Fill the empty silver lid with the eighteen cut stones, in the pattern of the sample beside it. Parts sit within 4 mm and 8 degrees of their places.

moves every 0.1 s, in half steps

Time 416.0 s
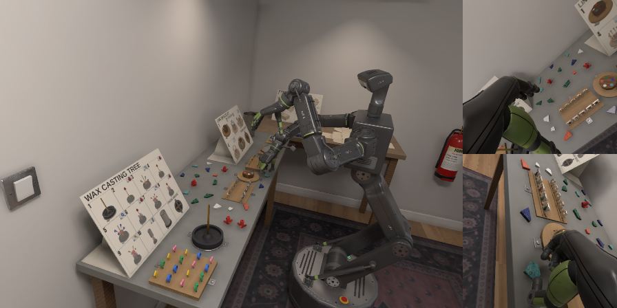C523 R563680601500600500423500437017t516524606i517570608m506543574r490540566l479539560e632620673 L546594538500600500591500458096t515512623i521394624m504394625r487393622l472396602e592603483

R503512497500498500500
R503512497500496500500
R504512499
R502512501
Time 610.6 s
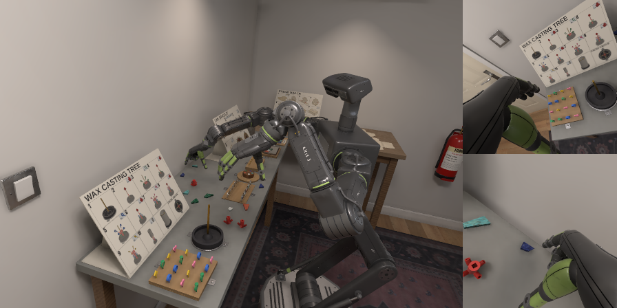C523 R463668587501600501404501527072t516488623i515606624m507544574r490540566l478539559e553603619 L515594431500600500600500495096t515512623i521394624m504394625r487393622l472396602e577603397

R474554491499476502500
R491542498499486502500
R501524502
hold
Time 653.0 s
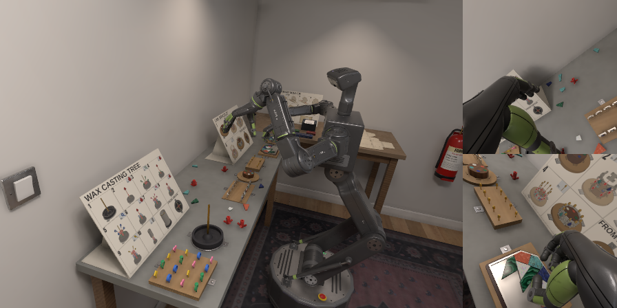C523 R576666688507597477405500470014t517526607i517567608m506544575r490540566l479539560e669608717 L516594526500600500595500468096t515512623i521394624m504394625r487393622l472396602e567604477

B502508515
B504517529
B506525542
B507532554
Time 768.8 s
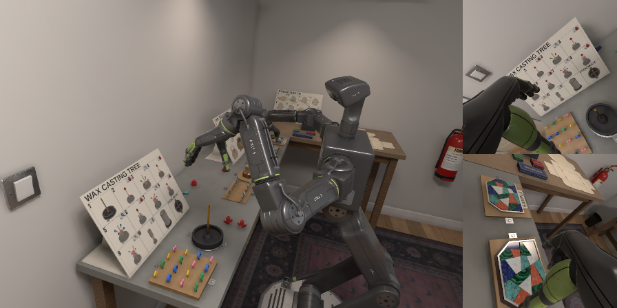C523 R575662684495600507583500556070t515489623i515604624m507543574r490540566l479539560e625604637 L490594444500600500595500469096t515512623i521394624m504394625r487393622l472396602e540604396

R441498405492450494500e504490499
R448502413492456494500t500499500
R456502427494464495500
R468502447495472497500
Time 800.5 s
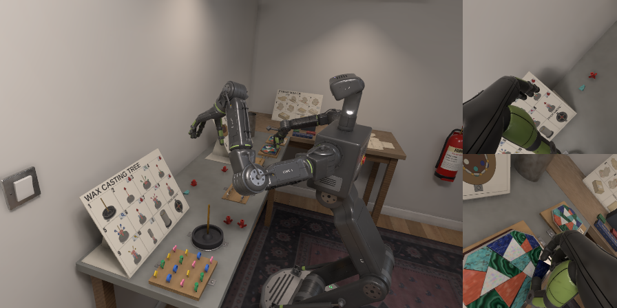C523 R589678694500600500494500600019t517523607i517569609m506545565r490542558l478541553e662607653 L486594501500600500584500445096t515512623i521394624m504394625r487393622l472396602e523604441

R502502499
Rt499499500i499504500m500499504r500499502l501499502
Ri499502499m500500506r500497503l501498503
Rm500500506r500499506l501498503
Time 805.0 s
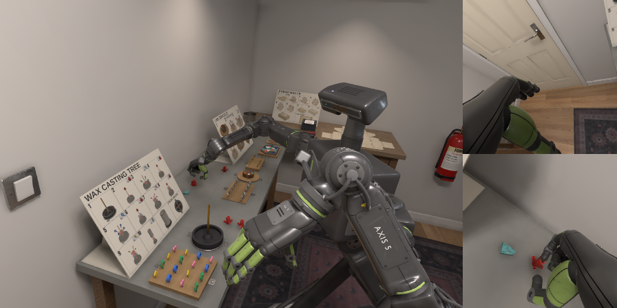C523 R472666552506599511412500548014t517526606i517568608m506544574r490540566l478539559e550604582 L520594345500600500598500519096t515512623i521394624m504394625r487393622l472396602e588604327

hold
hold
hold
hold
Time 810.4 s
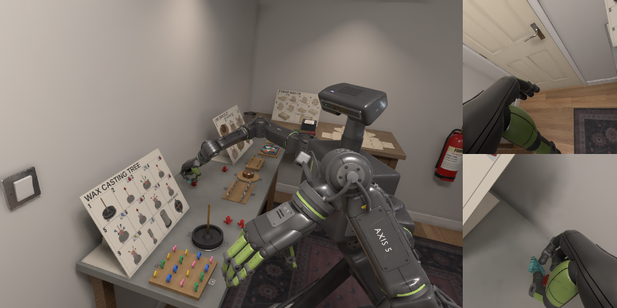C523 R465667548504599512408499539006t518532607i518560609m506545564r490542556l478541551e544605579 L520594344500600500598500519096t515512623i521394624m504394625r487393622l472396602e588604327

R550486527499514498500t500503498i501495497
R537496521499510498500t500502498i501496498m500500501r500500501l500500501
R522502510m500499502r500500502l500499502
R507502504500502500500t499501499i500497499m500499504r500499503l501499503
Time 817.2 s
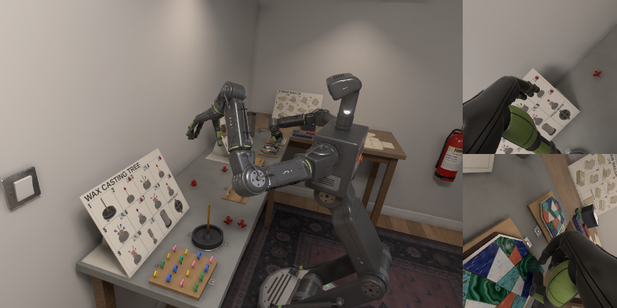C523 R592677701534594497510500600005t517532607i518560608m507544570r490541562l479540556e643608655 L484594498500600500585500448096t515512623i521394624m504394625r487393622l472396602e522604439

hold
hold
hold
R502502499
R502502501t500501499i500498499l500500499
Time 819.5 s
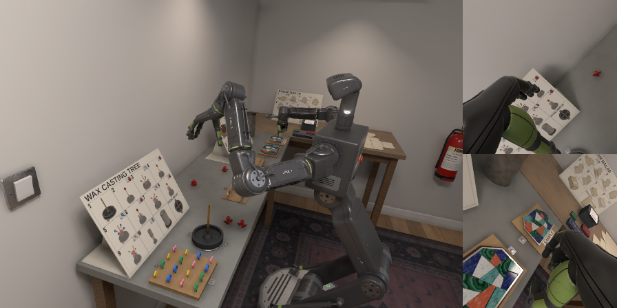C523 R593656697508600500510500600025t516519607i516575608m507543574r490540566l478539560e662603653 L484594498500600500585500448096t515512623i521394624m504394625r487393622l472396602e522604439

R508490464501500516500
R506502477
R502504491
R501502498500500500500
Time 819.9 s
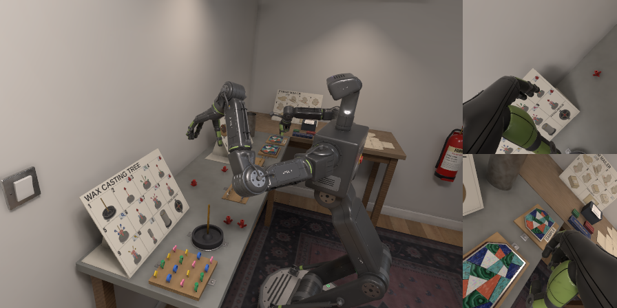C523 R594655692501600500510500600025t516519607i516575608m507543574r490540566l478539560e667603652 L484594498500600500585500448096t515512623i521394624m504394625r487393622l472396602e522604439

hold
hold
hold
hold
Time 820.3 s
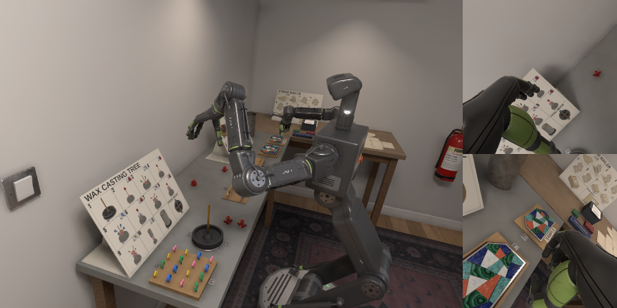C523 R594655692500600500510500600025t516519607i516575608m507543574r490540566l478539560e667603652 L484594498500600500585500448096t515512623i521394624m504394625r487393622l472396602e522604439

hold
hold
hold
hold
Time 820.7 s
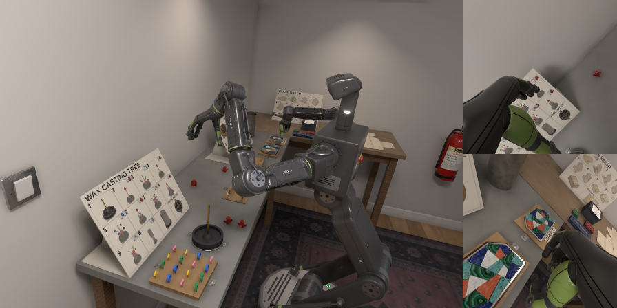C523 R594655692500600500510500600025t516519607i516575608m507543574r490540566l478539560e667603652 L484594498500600500585500448096t515512623i521394624m504394625r487393622l472396602e522604439

hold
hold
hold
hold
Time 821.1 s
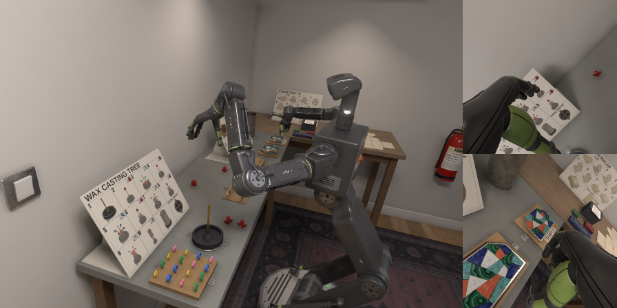C523 R594655692500600500510500600025t516519607i516575608m507543574r490540566l478539560e667603652 L484594498500600500585500448096t515512623i521394624m504394625r487393622l472396602e522604439

done
